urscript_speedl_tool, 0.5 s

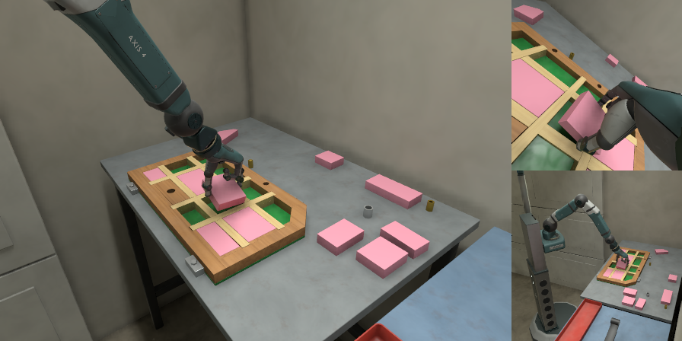R -98 443 735, -14 99 3, 81 10 58, 49, tips 15 3 124, 15 90 125, 6 44 67. Base. Camera 524, -2 48 88, 100 5 0

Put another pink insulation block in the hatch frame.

speedl(in_tool([0.020, 0.001, 0.035, 0.00, 0.03, 0.00]), a=5)
rq_move(163)
set_thumb([0.000, 0.000, 0.000])
set_index([0.000, 0.000, 0.000])
set_middle([0.000, 0.000, 0.000])
set_base([0.000, 0.000, 0.000])
